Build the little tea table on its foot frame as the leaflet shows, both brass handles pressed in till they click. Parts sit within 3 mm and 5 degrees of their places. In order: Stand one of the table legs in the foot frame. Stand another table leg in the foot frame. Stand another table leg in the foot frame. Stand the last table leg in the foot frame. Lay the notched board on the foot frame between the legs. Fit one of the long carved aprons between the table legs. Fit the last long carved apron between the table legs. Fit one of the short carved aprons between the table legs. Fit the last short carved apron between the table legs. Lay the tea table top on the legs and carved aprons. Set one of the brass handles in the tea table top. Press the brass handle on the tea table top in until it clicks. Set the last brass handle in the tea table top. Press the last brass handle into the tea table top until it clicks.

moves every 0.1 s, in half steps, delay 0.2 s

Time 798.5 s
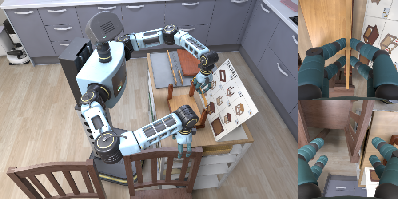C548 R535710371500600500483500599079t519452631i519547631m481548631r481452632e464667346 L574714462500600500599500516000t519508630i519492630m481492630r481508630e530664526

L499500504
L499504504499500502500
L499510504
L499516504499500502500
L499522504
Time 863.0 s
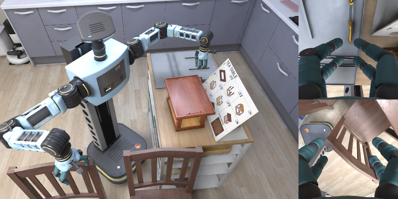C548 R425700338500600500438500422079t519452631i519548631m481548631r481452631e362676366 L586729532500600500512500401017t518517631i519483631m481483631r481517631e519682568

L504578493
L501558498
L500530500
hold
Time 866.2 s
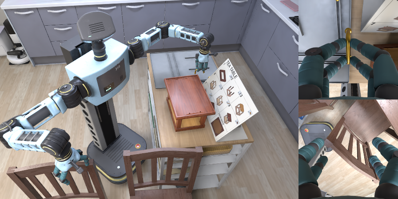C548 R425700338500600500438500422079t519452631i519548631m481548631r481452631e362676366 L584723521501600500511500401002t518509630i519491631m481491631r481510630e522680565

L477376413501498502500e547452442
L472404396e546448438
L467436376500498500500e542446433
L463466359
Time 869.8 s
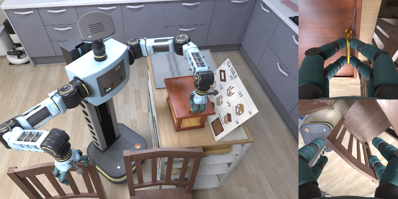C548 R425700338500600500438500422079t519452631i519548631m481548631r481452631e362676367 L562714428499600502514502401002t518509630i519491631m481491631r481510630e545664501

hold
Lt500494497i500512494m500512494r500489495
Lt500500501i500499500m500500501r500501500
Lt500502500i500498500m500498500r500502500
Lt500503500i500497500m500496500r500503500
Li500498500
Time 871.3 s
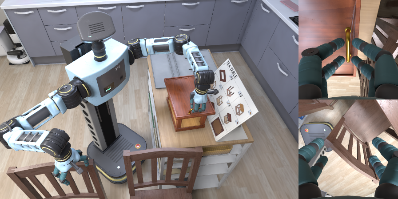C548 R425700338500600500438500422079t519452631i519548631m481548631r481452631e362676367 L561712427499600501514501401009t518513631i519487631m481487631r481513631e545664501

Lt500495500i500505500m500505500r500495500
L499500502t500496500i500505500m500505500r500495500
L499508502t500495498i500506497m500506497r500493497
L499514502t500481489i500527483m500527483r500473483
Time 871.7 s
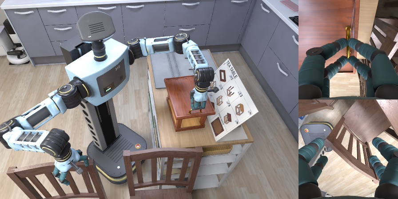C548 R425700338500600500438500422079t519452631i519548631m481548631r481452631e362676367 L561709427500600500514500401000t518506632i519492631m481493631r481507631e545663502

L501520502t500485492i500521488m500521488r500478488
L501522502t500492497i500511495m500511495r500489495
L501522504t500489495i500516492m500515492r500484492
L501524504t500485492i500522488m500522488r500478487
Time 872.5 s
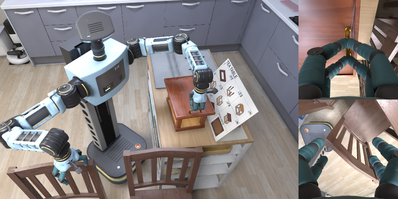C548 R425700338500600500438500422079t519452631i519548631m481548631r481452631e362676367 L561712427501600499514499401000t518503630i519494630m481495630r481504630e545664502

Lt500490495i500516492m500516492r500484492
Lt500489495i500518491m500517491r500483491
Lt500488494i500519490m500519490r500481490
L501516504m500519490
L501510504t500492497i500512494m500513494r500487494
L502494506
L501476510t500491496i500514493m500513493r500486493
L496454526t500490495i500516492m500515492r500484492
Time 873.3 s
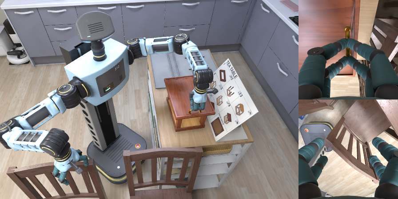C548 R425700338500600500438500422079t519452631i519548631m481548631r481452631e362676366 L561712427500600499514499401000t518503630i519494630m481495630r481504630e545664502

L492434548
L484422581t500495497i500510495m500510495r500490495
L481420606t500505499i500499498m500498498r500502498e495472590
L480418627t500512500i500491500m500490500r500511500
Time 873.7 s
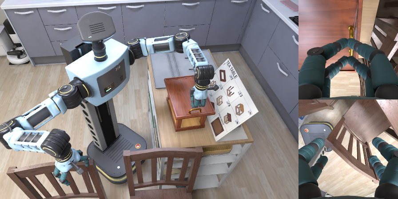C548 R426700338500600500438500422079t519452631i519548631m481548631r481452631e362677367 L561706430500600500514500401000t518504631i519493631m481494631r481505631e545662505

L479418638t500511501i500490501m500489501r500511501
L478422642t500508501r500509501
L480430644
L492454643m500498500
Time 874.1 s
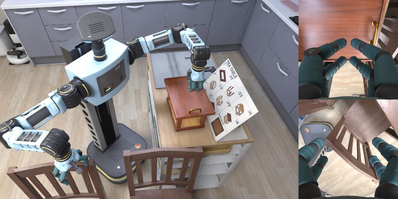C548 R425700338500600500438500422079t519452631i519548631m481548631r481452631e362676367 L558692449501600499514499401009t518514631i519488630m481488630r481512631e543658522

L506482639
L524520636
L538552635
L547576632
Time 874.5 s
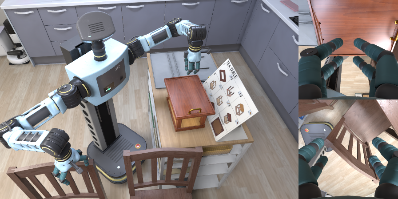C548 R425700338500600500438500422079t519452631i519548631m481548631r481452631e362676367 L556683472501600499514499401017t518517631i519484631m481483631r481517631e539661540

L552586633502502501500
L552590633
L552590633502502499500
L552590633
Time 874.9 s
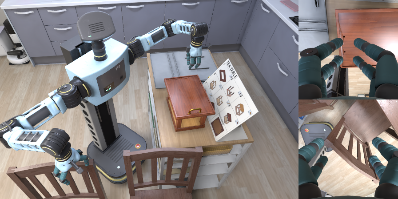C548 R425699338500600500438500422079t519452631i519548631m481548631r481452631e362676367 L563694494500600499514499401017t518517631i519484631m481483631r481517631e531671556

L553590631e442542546
L553590631502502499500e450536536
L557590628e460530527
L564588616e477518514
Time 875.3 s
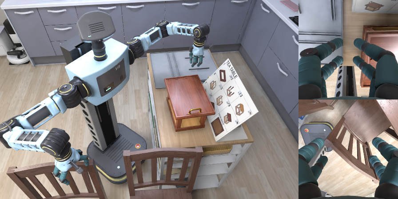C548 R425699338500600500438500422079t519452631i519548631m481548631r481452631e362676367 L572709516499600499513499401017t518517631i519484631m481483631r481517631e521679567

L575586594501502498500
L594580558
L612574524
L625570496503502497500
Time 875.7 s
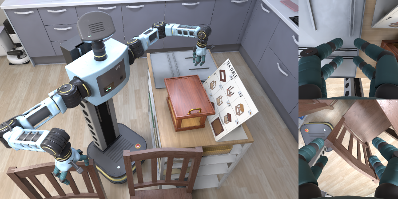C548 R425699338500600500438500422079t519452631i519548631m481548631r481452631e362676366 L583723535499600499512499401017t518517631i519483631m481483631r481517631e517683570

L627566479
L611562475
L587556477501502496500
L555544488
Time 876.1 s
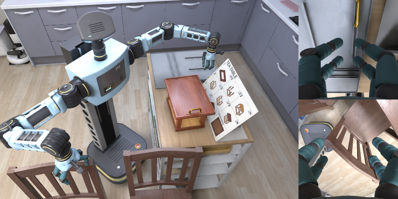C548 R426699338500600500438500422079t519452631i519548631m481548631r481452631e362676366 L602736537498600499511500401017t518517631i519483631m481483631r481517631e530678558

L528530495
L510516499
hold
L500502500
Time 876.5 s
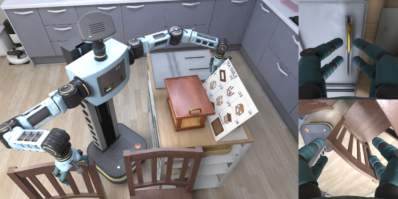C548 R426700338500600500438500422079t519452631i519548631m481548631r481452631e362676367 L614744534499600500510500401017t518517631i519483631m481483631r481517631e539678545

hold
hold
hold
L496506501
L496516501
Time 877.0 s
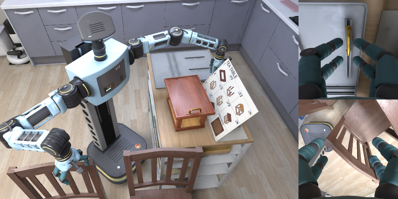C548 R425699338500600500438500422079t519452631i519548631m481548631r481452631e362676367 L614745533500600500510500401017t518517631i519483631m481483631r481517631e539678544

L496530499
L496538499501500498500t500495500i500506500m500505500r500495500
L496534499
L496524501t500495500m500505500r500495500
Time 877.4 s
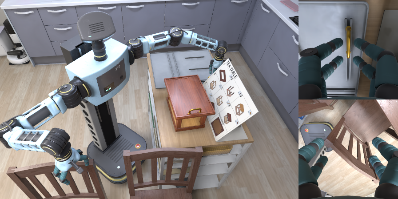C548 R425699338500600500438500422079t519452631i519548631m481548631r481452631e362676367 L614748533500600500510500401017t518517631i519484631m481483631r481517631e539679544

L496512501t500495500i500506500m500505500r500495500
Lt500495500i500506500m500505500r500495500
Lt500499500i500501500m500505500r500495500
Lt500496498i500506497m500505498r500495498
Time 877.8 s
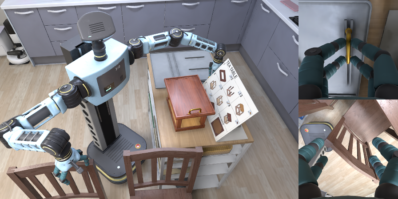C548 R425699338500600500438500422079t519452631i519548631m481548631r481452631e362676367 L614752533501600501510500401006t518511631i519489631m481488631r481512631e539680544

Lt500490495i500516492m500513493r500486493
Lt500485492i500524487m500521488r500478488
L500496500t500484492i500525486m500523487r500477487
L498490501
L492476502
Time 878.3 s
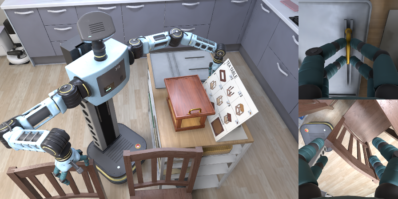C548 R425700338500600500438500422079t519452631i519548631m481548631r481452631e362676367 L614752533501600500510500401003t518509631i519490631m481490631r481509631e539681544

L479462506500498500500
L456448514
L426440524
L396438528498498501500
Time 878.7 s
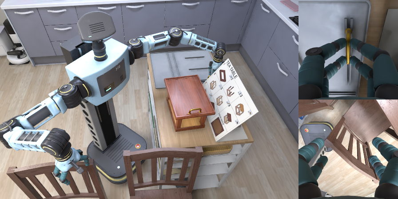C548 R426700338500600500438500422079t519452631i519548631m481548631r481452631e362676367 L613749534501600500510500401002t518509630i519491631m481491631r481509631e538680547

L372436525
L361434508e397534587
L361428483501496502500
L365424457
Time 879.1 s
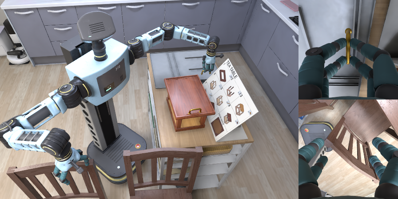C548 R425699338500600500438500422079t519452631i519548631m481548631r481452631e362676367 L598740537501600500512500401002t518509630i519491631m481491631r481509631e525680563

L368420438
L371420427501496504500
L377418419
L389422409
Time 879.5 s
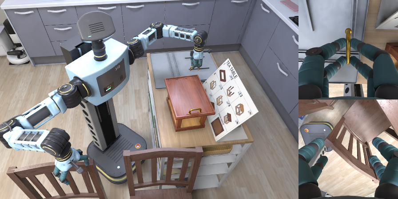C548 R425699338500600500438500422079t519452631i519548631m481548631r481452631e362677366 L576727532502600500513500401002t518509630i519491631m481491631r481509631e511685572

L408426396499498502500
L431436382499498502500
L452446372
L468464380499498504500
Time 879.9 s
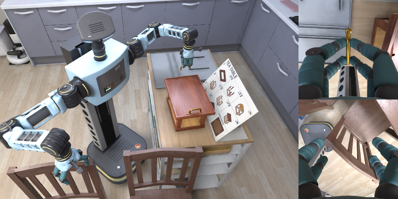C548 R425699338500600500438500422079t519452631i519548631m481548631r481452631e362677366 L557714517502600501515501401002t518509630i519491631m481491631r481509631e511684573

L480482402
L489498435499498502500
L493506465
L494508487
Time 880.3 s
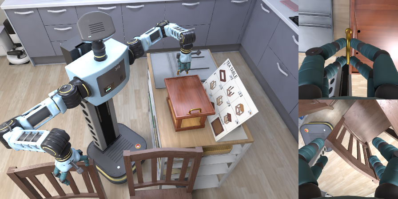C548 R425700338500600500438500422079t519452631i519548631m481548631r481452631e362677366 L551707499501600501516501401002t518509630i519491631m481491631r481509631e524677564

L497506497
L498504501498500501500
Lt500486494i500525486
hold
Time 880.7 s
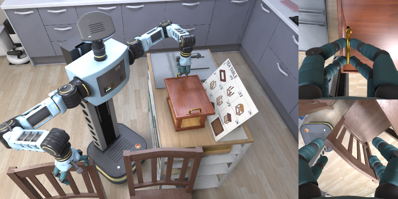C548 R425699338500600500438500422079t519452631i519548631m481548631r481452631e362677367 L550708493501600501517501401002t518509630i519491631m481491631r481509631e527676561

hold
L499500502
L501502502
L501506502
L501508504501500498500
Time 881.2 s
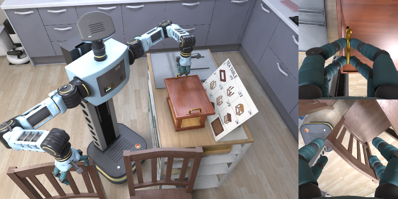C548 R425700338500600500438500422079t519452631i519548631m481548631r481452631e362677366 L550709493501600500517500401002t518509631i519491631m481491631r481509631e526676562

L499512504
L499514502
L499514502
L498514501
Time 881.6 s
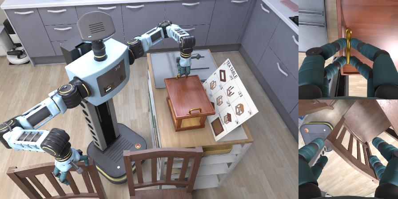C548 R425700338500600500438500422079t519452631i519548631m481548631r481452631e362677366 L551710493501600501517501401002t518509631i519491631m481491631r481509631e526677562

L499512502
L499510502
hold
hold
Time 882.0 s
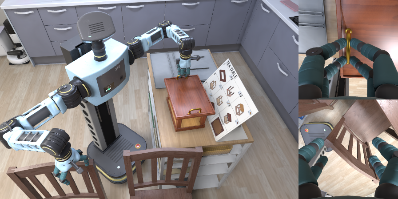C548 R425700338500600500438500422079t519452631i519548631m481548631r481452631e362677366 L551712493501600501517501401002t518509631i519491631m481491631r481509631e526677562

hold
Lt500489495i500519490m500517491r500483491
Lt500496498i500507497m500506497r500494497
Lt500501500i500499500m500499500r500501500
Lt500503500i500497500m500497500r500503500
Lt500504500i500496500m500496500r500504500
hold
Li500497500
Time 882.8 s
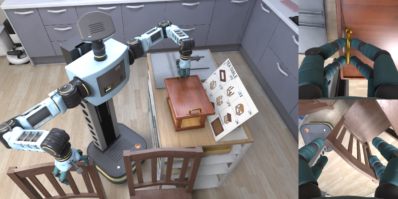C548 R425700338500600500438500422079t519452631i519548631m481548631r481452631e362677366 L551713493502600501517501401006t518511631i519489632m481489631r481511631e526677562

Lt500501500r500502500
Lt500501500
L498490501m500499500
L499482502499500502500t500495500i500506499m500504500r500495500
L499476502t500495500r500495500
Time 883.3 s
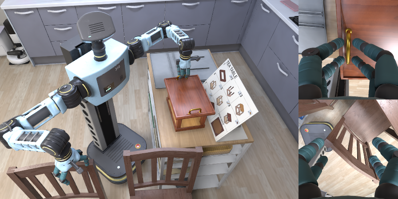C548 R425700338500600500438500422079t519452631i519548631m481548631r481452631e362677366 L551713493502600501517501401013t518514631i519485631m481486631r481515631e526677562

L499478502499500502500t500495500i500506500r500495500
L498484501t500495500i500505500m500504500r500495500
Lt500495500i500504500m500504500r500495500
L499498502t500495500i500505500m500504500r500495500
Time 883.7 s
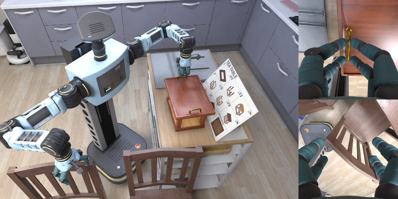C548 R425700338500600500438500422079t519452631i519548631m481548631r481452631e362677366 L551710493500600500517500401003t518510631i519490631m481489631r481511631e526677562

L499504502m500504500r500496500
L499512502t500495498i500507497m500506498r500493497
L499518502i500507497r500494497
L499522502t500495498
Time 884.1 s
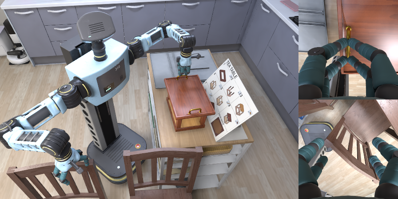C548 R425700338500600500438500422079t519452631i519548631m481548631r481452631e362677366 L551709493500600500517500401000t518506632i519493632m481492631r481506631e526677562

L498522501
L498522501t500494498i500509496m500508497r500493497
L501524502
hold
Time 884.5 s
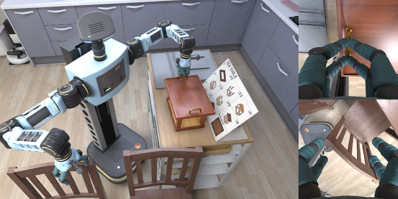C548 R425700338500600500438500422079t519452631i519548631m481548631r481452631e362676366 L550711493501600500517500401000t518504631i519494631m481494631r481504630e526677562

hold
hold
L501516504
L501510504t500496498m500507497r500494498
L501496504t500507501i500497500m500496500r500505501
